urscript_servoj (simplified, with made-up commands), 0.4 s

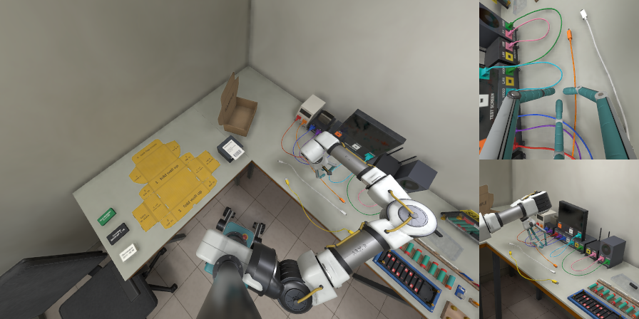R joints 122 37 -123 96 -102 93 124, 612 -307 60, 18 -57 -80, -31 74 -59, 20, tips 0 -17 200, 14 8 199, -15 8 199. Torso joints 233. Base. Camera 164 17 930, 34 16 -93, 42 -91 -1
servoj([2.1361, 0.6428, -2.1397, 1.6791, -1.7875, 1.6226, 2.1591])
rq_move(225)
set_thumb([0.000, -0.017, 0.200])
set_index([0.014, 0.008, 0.199])
set_middle([-0.015, 0.008, 0.199])
set_torso([0.233])
set_base([0.000, 0.000, 0.0000])

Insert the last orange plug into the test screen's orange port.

servoj([2.0935, 0.6512, -2.2025, 1.5881, -1.7702, 1.7651, 2.3721])
rq_move(226)
set_middle([-0.014, 0.008, 0.199])
